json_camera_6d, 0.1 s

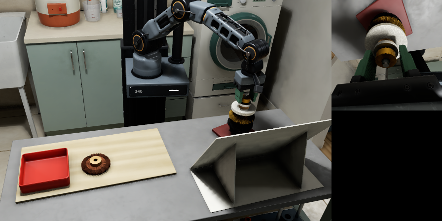R 299 -49 1200, -4 82 57, -97 10 -22, 46. Camera 814, 4 -82 -57
{"arm": {"position": [0.299, -0.049, 1.200], "rotation": [0.237, 0.558, -0.795, -0.971, 0.101, -0.219], "gripper": 0.046}}

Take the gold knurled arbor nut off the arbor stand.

{"arm": {"position": [0.299, -0.050, 1.201], "rotation": [0.117, 0.566, -0.816, -0.992, 0.032, -0.121], "gripper": 0.046}}
